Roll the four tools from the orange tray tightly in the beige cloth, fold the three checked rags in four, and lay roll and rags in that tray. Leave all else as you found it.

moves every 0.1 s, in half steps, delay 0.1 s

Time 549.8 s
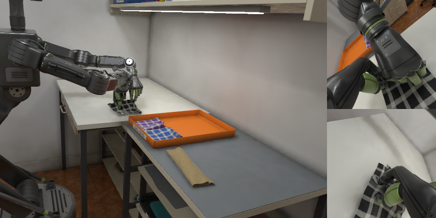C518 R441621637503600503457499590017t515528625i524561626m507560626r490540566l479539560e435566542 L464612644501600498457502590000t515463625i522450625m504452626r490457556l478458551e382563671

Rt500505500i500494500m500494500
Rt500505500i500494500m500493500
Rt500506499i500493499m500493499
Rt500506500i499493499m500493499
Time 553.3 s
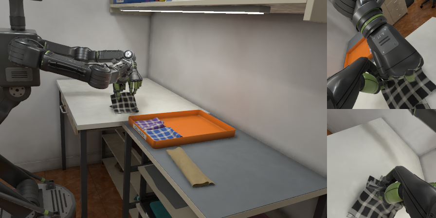C518 R440606636503600503457499590000t514534625i523550626m503548626r490543556l478542551e437558540 L463600643501600498457502590000t515463625i522450625m504452626r490457556l478458551e381557675

R498484500 L496488499
hold
hold
hold
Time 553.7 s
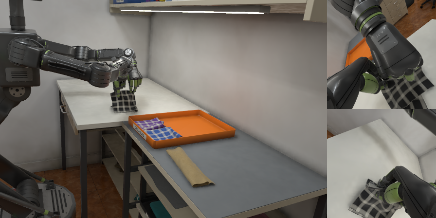C518 R440604636503600503457499590000t514534625i523550626m503548626r490543556l478542551e437558540 L462598643501600498457502590000t515463625i522450625m504452626r490457556l478458551e381557676

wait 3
Rt503522492i498491496m502491494r500500501l500500501
Rt502508496i500504500m503504498r500500503
R496496499t501492499i501516501m503518500r500498508l501498505
Rt501486499i500522501m503522500r500499506l501497508
Rt500483501i500517500m502518500
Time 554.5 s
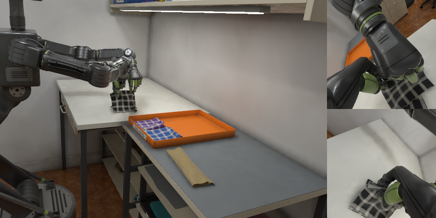C518 R440604636503600503457499590018t515530624i524562626m505563626r490541562l479540555e437558540 L462598643501600498457502590000t515463625i522450625m504452626r490457556l478458551e381557676

Rt500490500i499511499m501511500r500500502
Rt500497500r500500502
hold
Rr500500502
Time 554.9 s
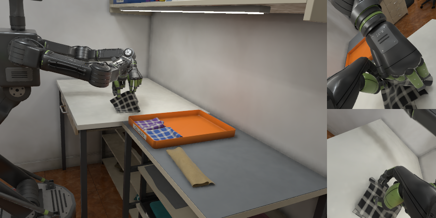C518 R440604636503600503457499590038t515520624i523573625m506573625r490541565l479539559e437557540 L462598643501600498457502590000t515463625i522450625m504452626r490457556l478458551e381557676

Rr500499501
Rr500499501
hold
R496496499
hold
R496494499
R498494500
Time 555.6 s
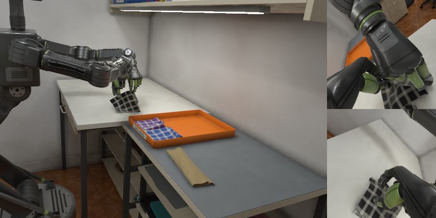C518 R440604636503600503457499590038t515520624i523573625m506573625r490540566l479539559e437557540 L462598643501600498457502590000t515463625i522450625m504452626r490457556l478458551e381557676

R497488497
R493482494500502500500 L498498502
R491472492 L495498503
R490466488500504500500 L495500503
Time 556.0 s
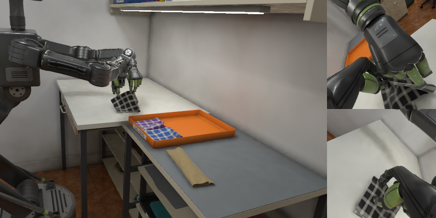C518 R439600635503600503458499591038t515520624i523573625m506573625r490540566l479539559e437556539 L462598643501600498457502590000t515463625i522450625m504452626r490457556l478458551e381557676

R493466484502508500500 L495502503
R498474481502514500500 L495504505
R507484475502522500500e502484470 L492506507
R515492470502528500500 L492508509
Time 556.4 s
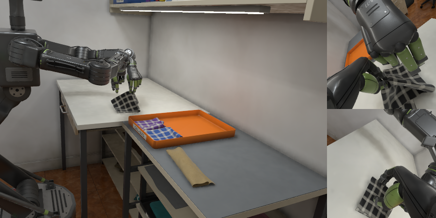C518 R439595631503600503465498594038t515520624i523573625m506573625r490540566l479539559e438554535 L462599644501600498457502590000t515463625i522450625m504452626r490457556l478458551e380557676

R520498465502532500500 L492508509
R522500466502534500500 L494508511
R522502466500536500500 L494508511
R522502466500534500500 L491508512
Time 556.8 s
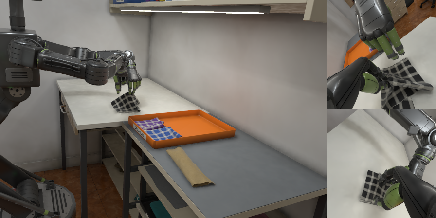C518 R444595623503600503492497600038t515520624i523573625m506573625r490540566l479539559e437552523 L461602646501600498457502590000t515463625i522450625m504452626r490457556l478458551e379559678

R521502468502534500500 L492510510
R522504472502534500500 L492510510
R524506483500534500500 L492508509
R526510495500534500500 L494506509
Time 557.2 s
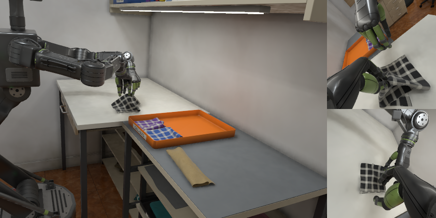C518 R449596618503600503515496599038t515520624i523573625m506573625r490540566l479539559e436552517 L460604649501600498457502590000t515463625i522450625m504452626r490457556l478458551e378561679

R527514506500534502500 L494506511
R528516510500534502500 L494508511
R530516513498534502500e505502524 L492508509
R530516515498534502500 L492506507
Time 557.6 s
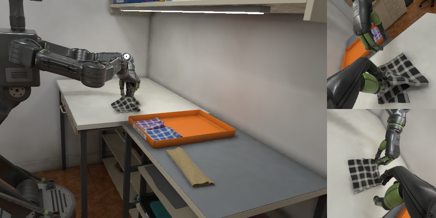C518 R457600619502600501542498591038t515520624i523573625m506573625r490540566l479539559e436553520 L459606651501600498457502590000t515463625i522450625m504452626r490457556l478458551e377562680

R530514515500536500500 L492506507
R528516512500536500500 L494506507
R528518514500534500500 L494506507
R526520522500534500500 L494504507
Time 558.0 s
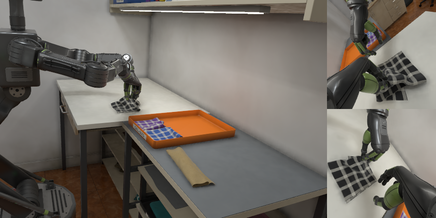C518 R463605622501600500564499576038t515520624i523573625m506573625r490540566l479539559e437555527 L458608652501600498457502590000t515463625i522450625m504452626r490457556l478458551e376563681

R522526529500534500500 L495502505
R517530536500532500500
R511530535500526500500
R506522528500520498500
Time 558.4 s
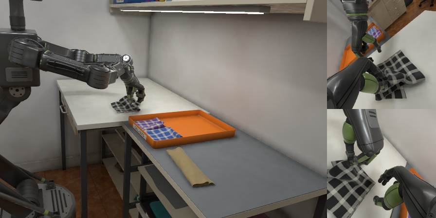C518 R467610629500600500579500561038t515520624i523573625m506573625r490540566l479539559e437558535 L458609653501600498457502590000t515463625i522450625m504452626r490457556l478458551e376563681

R503512515500512498500
hold
hold
hold
hold
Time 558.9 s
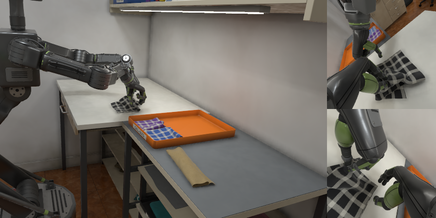C518 R468613632500600500583500555038t515520624i523573625m506573625r490540566l479539559e436560541 L458609653501600498457502590000t515463625i522450625m504452626r490457556l478458551e376563681

R499502506500498500500 L496498501
R499506512498496500500e501496516 L495500503
R500510518498492502500 L495502505
R502512521500490502500 L494502507
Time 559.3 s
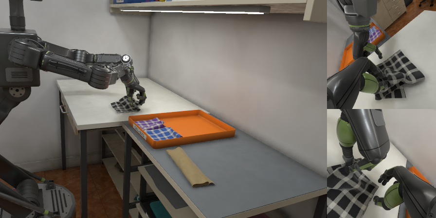C518 R468614633500600499582500557038t515520624i523573625m506573625r490540566l479539559e436560542 L457609653501600498457502590000t515463625i522450625m504452626r490457556l478458551e375563681

R501516523500490502500 L494500507
R502518521500490500500 L495500505
R499516516 L495500503
R498516508500496500500
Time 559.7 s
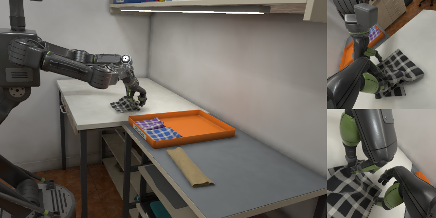C518 R469618638499600499578502563038t515520624i523573625m506573625r490540566l479539559e436561547 L457610655501600498457502590000t515463625i522450625m504452626r490457556l478458551e375564682

R500516502
R498516502
R498514502
R498508500
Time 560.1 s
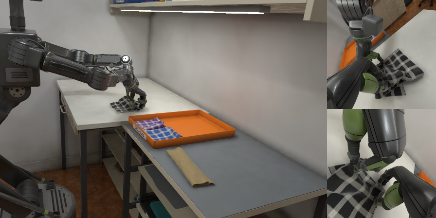C518 R469623639499600499577502564038t515520624i523573625m506573625r490540566l479539559e435564548 L457610655501600498457502590000t515463625i522450625m504452626r490457556l478458551e375564682

R498502498
R498500498
hold
hold
Rt499500500
hold
hold
L498498498
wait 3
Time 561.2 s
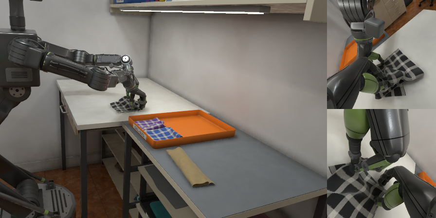C518 R469623639499600499577502564038t515520624i523573625m506573625r490540566l479539559e435564548 L457610655501600498457502590000t515463625i522450625m504452626r490457556l478458551e375564682

R498502500t500504500i500495500m500495500
hold
Ri500495500m500494500
R500502498t500504500i500495500m500494500
Rt500504500i500495500m500495500
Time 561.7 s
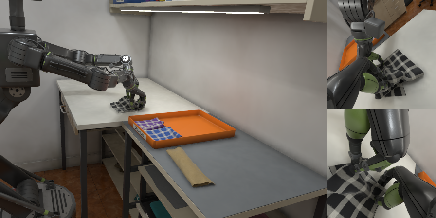C518 R468623639499600499577502564030t515523624i523568625m506568626r490540566l479539559e435564549 L457610655501600498457502590000t515463625i522450625m504452626r490457556l478458551e375564682

Rt500504500i500495500m500494500
Rt500505500i500495500m500494500
Ri500495500m500494500
Rt501505500i500495500m500494500
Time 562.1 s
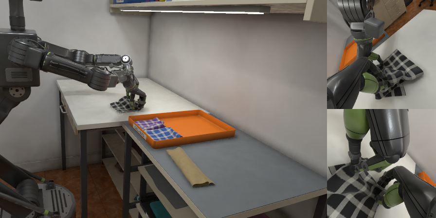C518 R469623640498600499577502564021t514526624i523562626m506561626r490540566l479539559e435564549 L457610655501600498457502590000t515463625i522450625m504452626r490457556l478458551e375564682

Rt501506500i500495500m500494500
Ri500495500m500494500
Rt500506500i500494500m500494500
Rt500507500i500494500m500494500
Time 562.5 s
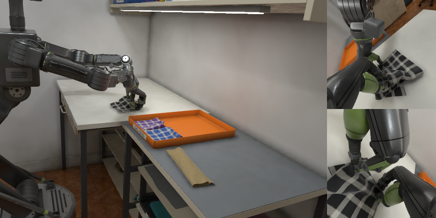C518 R469623640499600499577502564011t515529625i524556626m506554626r490540566l479539559e435564549 L457610655501600498457502590000t515463625i522450625m504452626r490457556l478458551e375564682

Rt500508499i500494499m500493499
Rt500503499i500493499
Rt501508498i499496499m500496498
Rt502515496i498494498m499494497r500500498l500501498
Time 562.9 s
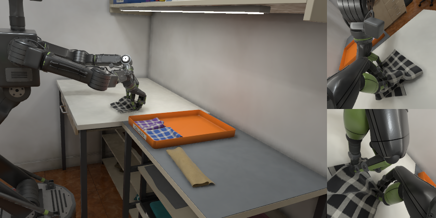C518 R469623640499600499577502564002t514532625i524550625m507548626r490540566l479539559e435564549 L457610655501600498457502590000t515463625i522450625m504452626r490457556l478458551e375564682

Rt503523493i497492497m499492495r500500497l501500497
Rt503524492i497491496m499491494
Ri497490496m498490494r500500497l501501497
Rt503523492r500500497l501501498
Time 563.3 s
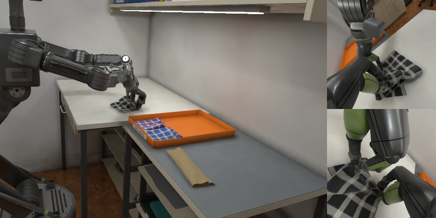C518 R469623640499600499577502564000t515534625i523550625m508549625r490540563l479539557e435564549 L457610655501600498457502590000t515463625i522450625m504452626r490457556l478458551e375564682

Rl500500498
R499498494r500500497l500500498
R500492490t503523491i498489495m497489494l500500498 L500496498
R503482484500502498500r500501497l500501498 L503496495
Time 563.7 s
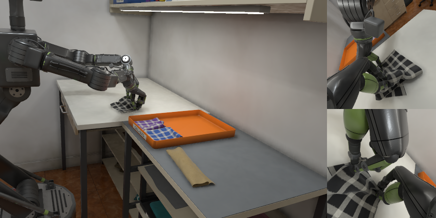C518 R469622639499600499577502564000t515535625i523550626m508549626r490540560l479540554e435564548 L457610655501600498457502590000t515463625i522450625m504452626r490457556l478458551e375564682

R504474480l500501498 L504494493
R506470475502500498500i497490496m501488494r500501498 L504494489
R506468471r500501498l500501499 L505494485
R510470463l500501499e507480467 L511494480
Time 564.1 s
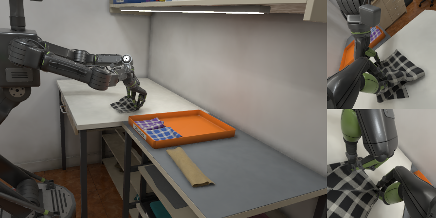C518 R470618635500600500577500563000t514535625i524549625m505548626r490541557l479541552e436562544 L458609653501600498457502590000t515463625i522450626m504452626r490457556l478458551e376563680

R511472457500502500500r499501499 L514494474
R513474452r499502499 L517496471
R513476452500502500500t502523492 L515498468
R514482452 L515502468
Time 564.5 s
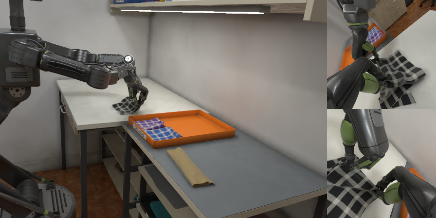C518 R473612625500600500578500563000t515535625i525550626m507548626r490543556l478542551e437558533 L463609646501600498458502591000t515463625i522450626m504451626r490457556l478458551e380562674

R514488452498502500500 L515508468
R514494452t502523491 L515516467
R514498454500502500500 L513522466
R514500454500502500500i495487495 L513524468e520488457
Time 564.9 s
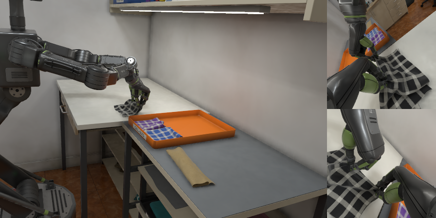C518 R476610617500600500579500562000t516535625i525551626m508548626r490543556l478542551e437557527 L466611639501600498458502591000t515463625i522450626m504450626r490457556l478458551e384561668

R513500458 L510524472502500500500e520484455
R510498465498502500500 L508516481e515488458
R507498475 L502514490e511494470
R505498487 L498508500
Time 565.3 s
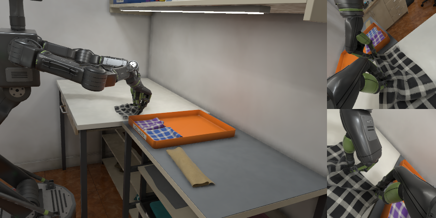C518 R478611609500600500579500561000t517535625i523551626m508548626r490543556l478542551e435557520 L470615631501600498458502591000t515463625i522450626m504450626r490457556l478458551e388559658

hold
hold
R501496494
hold
hold
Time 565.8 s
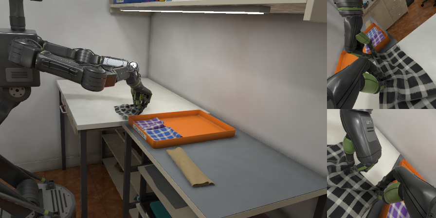C518 R478611609500600500579500561000t517535625i523551626m508548626r490543556l478542551e435557520 L470615631501600498458502591000t515463625i522450626m504450627r490457556l478458551e388558657

R501496496
Lt502480493i499509497m501509495r500500501l500500501
Lt501497497i503491501m502493498r500502504l501502503
Lt500516499i502478500m502475501r501503508l501502507
L494500509t499521499i501475499m501480499r500502505l500502504
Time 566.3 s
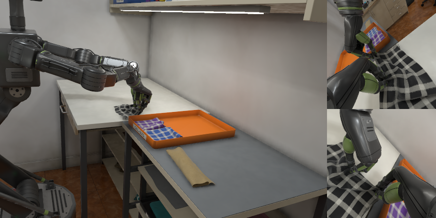C518 R479611609500600500579500561000t517535625i523551626m508548626r490543556l478542551e435557520 L470615631501600498458502591002t516462624i524446626m505445626r490458558l478459553e388558657

Lt499523500i499479498m501481498
Lt500511500i499490499m500491498r500500502l500500502
Li499497500m500495500
hold
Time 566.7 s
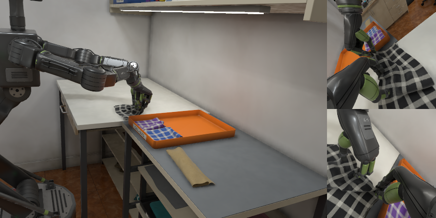C518 R479611608500600500579500561000t517535625i523550626m508548626r490543556l478542551e435557520 L470616632500600499458501591047t515484624i524422625m506423625r490460563l478461557e388558657

Lr500500502l501500501
Lr500500502l501500501
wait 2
L494494501
hold
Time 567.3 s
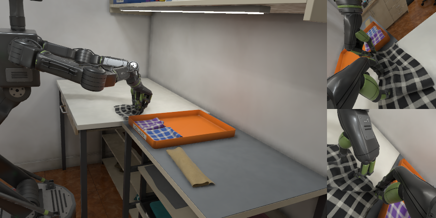C518 R479611608500600500579500561000t517535625i523550626m508548626r490543556l478542551e435557520 L470616632500600498458502591047t515484624i524423625m506422625r490460566l479461559e388558658

L495492503
L495490503500498500500
L493482505500494500500
L492476509500490500500
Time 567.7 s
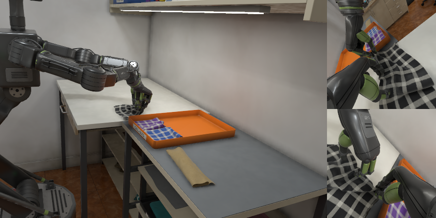C518 R479611608500600500579500561000t517535625i523550626m508548626r490543556l478542551e435557520 L470615632500600498457502590047t515484624i524423625m506422625r490460566l479461559e388558658

L491472512500488498500
L493470515500486498500e488490538
L494476519500480500500e486488538
L495482522500474500500
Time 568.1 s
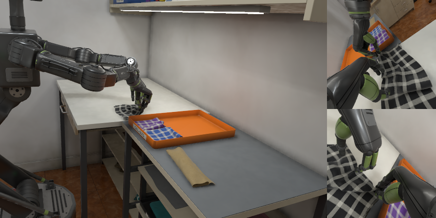C518 R479611608500600500579500561000t517535625i523550626m508548626r490543556l478542551e435557520 L469609635501600499448501585047t515484624i524423625m506422625r490460566l479461559e384557669

L494490525500470500500
L496492528500468500500
L498494530500466500500
L498496530500466500500
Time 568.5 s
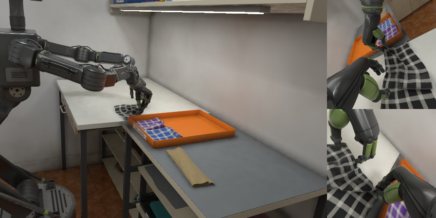C518 R479611608500600500579500561000t517535625i523550626m508548626r490543556l478542551e435557520 L469607641501600499430501571047t515484624i524423625m506422625r490460566l479461559e380557678

L496496528500466500500
L496496528500466500500
L498498528500466502500
L498502526502466502500
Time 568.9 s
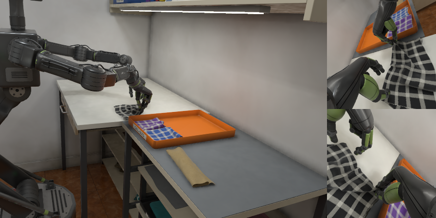C518 R479611608500600500579500561000t517535625i523550626m508548626r490543556l478542551e435557520 L469607646500600500416501554047t515484624i524423625m506422625r490460566l479461559e377556682

L499506522502466502500e494488509
L500508520500466500500
L500510518500466500500
L500512518502466502500
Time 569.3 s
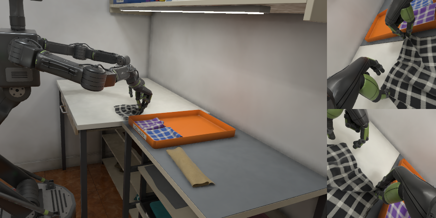C518 R479611608500600500579500561000t517535625i523550626m508548626r490543556l478542551e435557520 L469608651499600500405499531047t515484624i524423625m506422625r490460566l479461559e375554685

L500512518502468502500
L501512516502468502500
L499510514500472502500
L498506510500480502500
